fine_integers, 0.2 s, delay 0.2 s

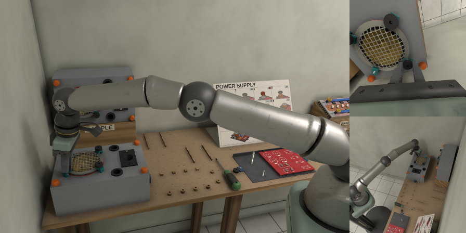R 800 73 157, 14 6 -99, -36 93 0, 23. Base. Camera 295 597 670, 26 -85 -45, -95 -31 4
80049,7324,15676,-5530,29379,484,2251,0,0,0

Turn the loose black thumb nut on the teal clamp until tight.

80048,7325,15588,-5227,29479,491,0,-7,-4,0
